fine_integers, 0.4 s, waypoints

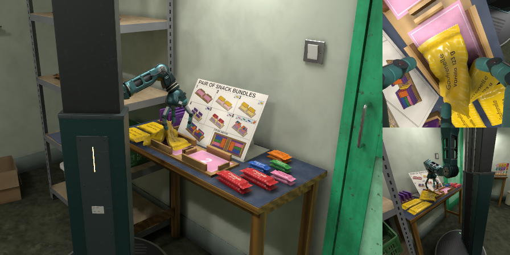R 200 -280 112, 0 0 -100, 27 96 0, 97, tips 0 -58 153, 49 28 152, -49 28 152. Base. Camera -1532 -385 730, 94 2 -34, 2 -100 1
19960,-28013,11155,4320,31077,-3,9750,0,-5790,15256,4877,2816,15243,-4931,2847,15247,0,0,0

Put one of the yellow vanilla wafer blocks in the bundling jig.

19861,-28248,10490,4326,31071,-13,6842,0,-4748,15257,3265,1863,15245,-3318,1893,15249,75,0,2
